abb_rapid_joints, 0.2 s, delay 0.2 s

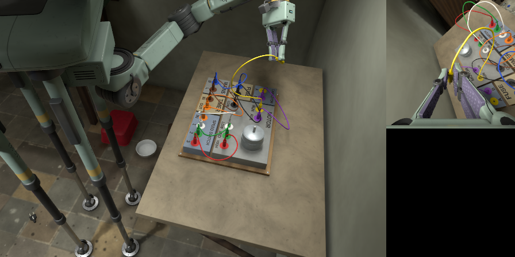R joints -55 98 57 78 47 100 102, 727 -1 295, -5 -70 -71, -60 59 -54, 11. Torso joints 604. Base. Camera 405 -749 845, 5 65 -76, 100 -8 0
MoveAbsJ [-54.6,97.5,57.0,78.2,47.2,100.0,101.7], vmax, fine, tool0;
g_MoveTo 10.7;
Set_torso [604.2];
Set_base [0.0,0.0,0.0];

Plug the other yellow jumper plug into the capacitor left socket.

MoveAbsJ [-58.3,93.4,60.1,65.2,42.3,105.4,93.0], vmax, fine, tool0;
g_MoveTo 0.0;
